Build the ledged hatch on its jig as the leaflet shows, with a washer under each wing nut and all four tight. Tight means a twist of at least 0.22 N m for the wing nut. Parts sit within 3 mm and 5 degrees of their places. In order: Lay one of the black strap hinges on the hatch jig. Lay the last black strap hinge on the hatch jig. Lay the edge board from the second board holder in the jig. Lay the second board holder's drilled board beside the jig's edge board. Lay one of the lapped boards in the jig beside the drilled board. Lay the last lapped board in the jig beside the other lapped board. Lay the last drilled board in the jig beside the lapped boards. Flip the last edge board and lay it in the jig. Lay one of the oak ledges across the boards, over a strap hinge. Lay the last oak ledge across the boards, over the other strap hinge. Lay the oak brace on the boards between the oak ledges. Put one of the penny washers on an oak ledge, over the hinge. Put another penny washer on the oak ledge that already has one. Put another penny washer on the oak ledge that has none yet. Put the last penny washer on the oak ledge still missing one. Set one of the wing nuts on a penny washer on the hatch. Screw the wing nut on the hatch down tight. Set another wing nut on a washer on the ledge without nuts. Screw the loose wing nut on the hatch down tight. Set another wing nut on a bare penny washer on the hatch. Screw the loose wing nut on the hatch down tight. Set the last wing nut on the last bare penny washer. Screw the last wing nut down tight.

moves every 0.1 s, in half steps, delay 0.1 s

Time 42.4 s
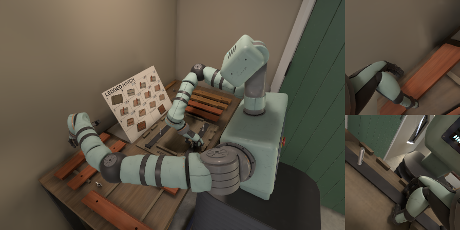C537 R532674414509599513588498453024t514514591i513565592m505536561e539598472 L396663398511599495589488456070t512502604i518419605m503420605e461615334

R519502525487506508500m500500499
R517502524489506509500t500501500e541504538
R515502522491504507500e534502529
R506500515493504505500
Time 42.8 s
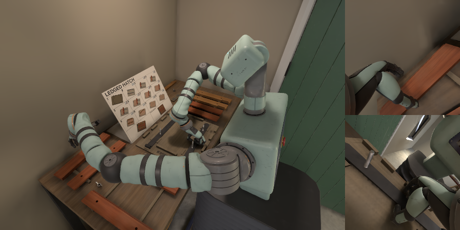C537 R535675419503600503586499449024t514514591i513565592m505537563e548600480 L396662398511599495589488456070t512502604i518419605m503420605e461615334

R497500510
R491498509
R489496509
R487498506i500499500
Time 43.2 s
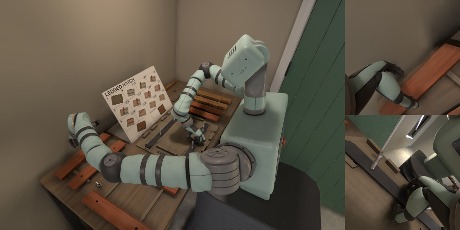C537 R535676421501600500585499448023t514515591i513565592m505537563e551600483 L396663398511599495589488456070t512502604i518419605m503420605e461615334

R487498506
hold
R506498497i500498499
R515498492i500498499
